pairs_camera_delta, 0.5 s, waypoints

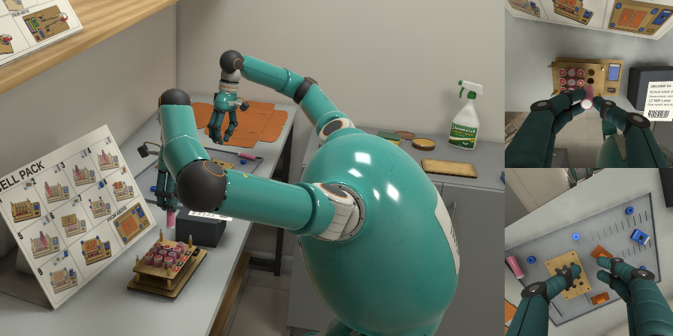R -92 -92 1922, -13 95 29, -59 16 -79, 22, tips 0 -20 145, 12 19 146, -12 19 147. L -187 81 1444, -8 94 34, 28 -31 91, 8, tips 0 13 145, 12 -12 146, -12 -12 146. Base. Camera 858, 6 -91 -41

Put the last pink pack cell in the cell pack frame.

R: position x=+64 y=-23 z=+138 rotation rx=+7.7 ry=-5.2 rz=-5.6 grip=-1 index index_x=+0 index_y=+0 index_z=+0 middle middle_x=+0 middle_y=+0 middle_z=+0 | L: position x=-1 y=+39 z=+15 rotation rx=-0.1 ry=+0.1 rz=+0.1 grip=-8 thumb thumb_x=+0 thumb_y=-10 thumb_z=-4 index index_x=+0 index_y=+8 index_z=-3 middle middle_x=+0 middle_y=+8 middle_z=-3 | base forward=+0 left=+0 turn_left=+0.0
